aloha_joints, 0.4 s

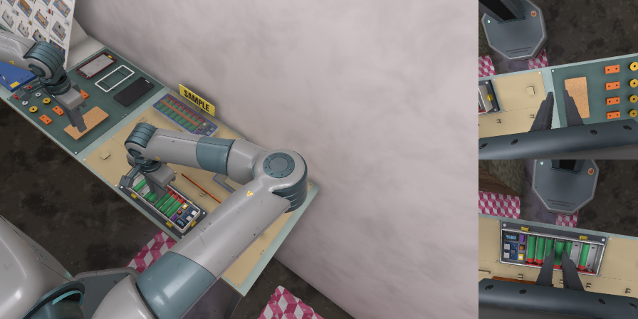R joints 97 14 -106 122 -92 74 -73, 432 9 45, 0 0 -100, 0 100 0, 17. L joints 111 67 -116 134 -89 80 -115, 432 337 90, 0 0 -100, 1 100 0, 22. Torso joints 683. Base. Camera 174 -385 949, 47 25 -84, 60 -80 9
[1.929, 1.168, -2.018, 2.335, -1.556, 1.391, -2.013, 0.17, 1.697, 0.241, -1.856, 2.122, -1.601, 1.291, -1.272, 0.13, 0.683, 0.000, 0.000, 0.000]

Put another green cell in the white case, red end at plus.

[1.929, 1.168, -2.018, 2.335, -1.556, 1.391, -2.012, 0.17, 1.688, 0.239, -1.862, 2.119, -1.611, 1.288, -1.272, 0.25, 0.683, 0.000, 0.000, 0.000]
